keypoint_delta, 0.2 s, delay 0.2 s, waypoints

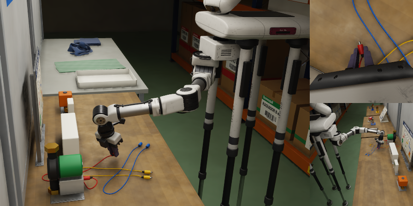R -150 805 1427, 21 93 29, 82 -1 -57, 15. Base. Camera 848, 1 37 93, 100 -4 0

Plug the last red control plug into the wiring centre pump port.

R507490494485499499466500526 B500500500
